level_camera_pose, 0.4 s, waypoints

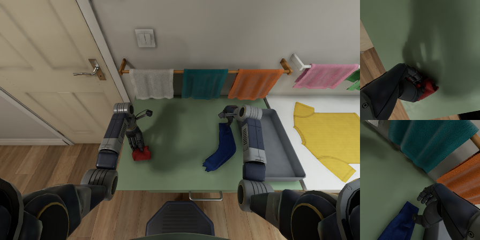R 262 681 473, 0 100 0, -5 0 100, 37, tips 15 21 124, 21 73 125, 4 73 125, -13 73 122, -28 76 109. L -198 715 312, 25 60 -76, 18 -80 -57, 3, tips 16 -42 122, 22 -59 125, 4 -59 124, -13 -55 122, -27 -57 110. Base. Head 0 55. Camera 1559, 0 82 57, 100 0 0
R565670368500600500495500600037t500500500i500500500m500500500r500500500l500500500 L450679328525560424518420443003t500500500i500500500m500500500r500500500l500500500 B500500500 E500500

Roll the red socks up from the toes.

Ri500499500l500499500 L449679328525559423519419444000t501485493i498511496m501503498
